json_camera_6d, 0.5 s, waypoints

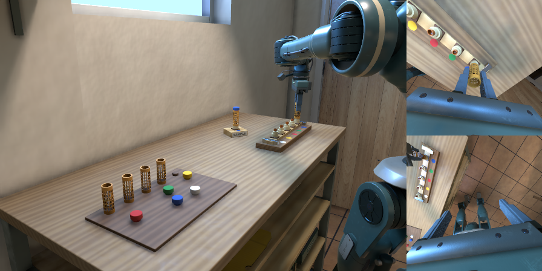R 661 -323 1111, 0 96 29, 100 -3 9, 110. L 409 -121 1369, 1 96 29, 9 -29 95, 25. Base. Camera 392, 0 -96 -29
{"right": {"position": [0.661, -0.323, 1.111], "rotation": [-0.094, -0.292, 0.952, 0.996, -0.026, 0.090], "gripper": 0.110}, "left": {"position": [0.409, -0.121, 1.369], "rotation": [-0.996, -0.020, 0.087, 0.089, -0.294, 0.952], "gripper": 0.025}, "base": [0.000, 0.000, 0.000]}

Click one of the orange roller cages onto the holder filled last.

{"right": {"position": [0.661, -0.323, 1.112], "rotation": [-0.094, -0.292, 0.952, 0.996, -0.026, 0.090], "gripper": 0.110}, "left": {"position": [0.408, -0.118, 1.372], "rotation": [-0.996, -0.020, 0.088, 0.090, -0.292, 0.952], "gripper": 0.022}, "base": [0.000, 0.000, 0.000]}
